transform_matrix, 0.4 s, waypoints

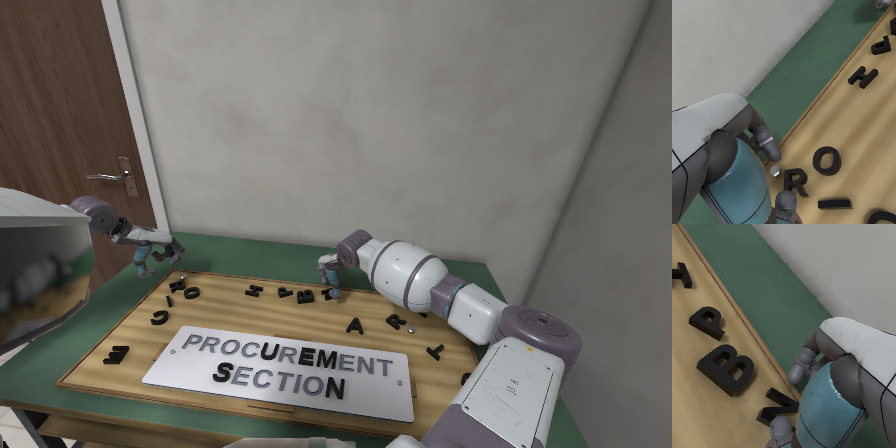R 829 -225 34, -1 0 -100, 92 40 -1, 27, tips 24 25 134, 25 91 135, 9 54 93. L 802 286 115, 0 0 -100, -83 56 0, 23, tips 24 -28 134, 25 -88 135, 9 -54 93. Base. Camera 28 -204 689, 89 -4 -46, -2 -100 5
right matrix: -0.397 0.918 -0.006 0.829 0.918 0.397 0.001 -0.225 0.003 -0.005 -1.000 0.034; gripper: 0.027; thumb: 0.024 0.025 0.134; index: 0.025 0.091 0.135; middle: 0.009 0.054 0.093
left matrix: -0.555 -0.832 -0.002 0.802 -0.832 0.555 0.003 0.286 -0.002 0.003 -1.000 0.115; gripper: 0.023; thumb: 0.024 -0.028 0.134; index: 0.025 -0.088 0.135; middle: 0.009 -0.054 0.093
base: 0.000 0.000 0.000

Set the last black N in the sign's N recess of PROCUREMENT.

right matrix: -0.400 0.916 0.002 0.830 0.916 0.400 0.002 -0.225 0.001 0.003 -1.000 0.028; thumb: 0.025 0.025 0.134; index: 0.024 0.091 0.135
left matrix: -0.554 -0.832 -0.001 0.802 -0.832 0.554 0.002 0.287 -0.001 0.002 -1.000 0.116; thumb: 0.024 -0.027 0.134; middle: 0.009 -0.055 0.092
